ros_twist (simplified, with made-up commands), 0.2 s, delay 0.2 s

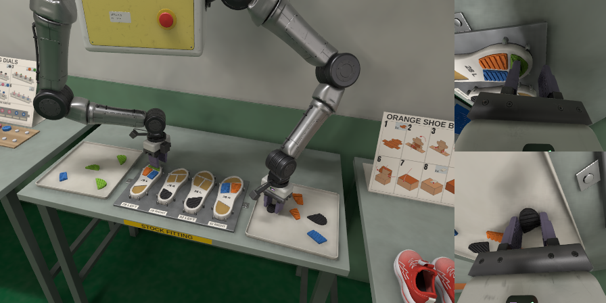R -92 -395 20, 0 0 -100, 66 75 0, 35. L 99 32 46, -2 1 -100, 86 -51 -2, 35. Base. Camera -895 -210 767, 83 -2 -55, 1 -100 5

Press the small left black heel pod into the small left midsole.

right_twist: {linear: {x: 0.008, y: 0.061, z: 0.137}, angular: {x: 0.00, y: -0.01, z: 0.04}}
right_gripper: {position: 0.023}
left_twist: {linear: {x: -0.007, y: 0.045, z: 0.071}, angular: {x: 0.00, y: 0.00, z: -0.25}}
left_gripper: {position: 0.057}
cmd_vel: {linear: {x: 0.000, y: 0.000}, angular: {z: 0.00}}
